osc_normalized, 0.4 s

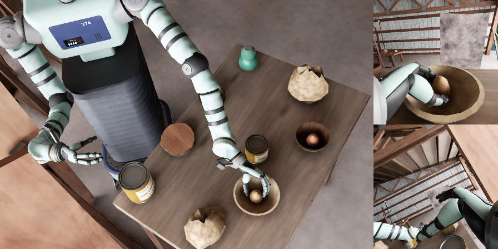R 529 4 280, -19 97 -11, 92 22 33, 81, tips 13 -10 103, 18 89 104, 3 90 105. L 702 476 34, 72 -10 -68, -31 -93 -19, 39, tips 13 -12 105, 18 -63 106, 3 -63 106. Camera 1201 325 1318, -55 -2 -84, 17 97 -14

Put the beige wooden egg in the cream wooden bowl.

[0.000, 0.000, 0.000, 0.000, 0.000, 0.000, -1.00, 0.000, 0.000, 0.000, 0.000, 0.000, 0.000, 0.000, 0.000, 0.000, 0.002, 0.001, -0.003, 0.000, 0.000, 0.000, -0.23, 0.002, 0.029, 0.001, 0.001, -0.042, 0.001, 0.000, -0.033, 0.001]
